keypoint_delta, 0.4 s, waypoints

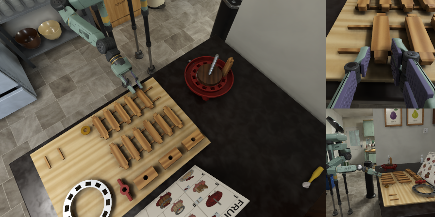R -130 751 447, 57 41 -71, -78 0 -63, 31. Base. Camera 1551, 0 91 41, 100 0 0

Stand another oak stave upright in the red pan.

R500500500476500480524500519 B500500500
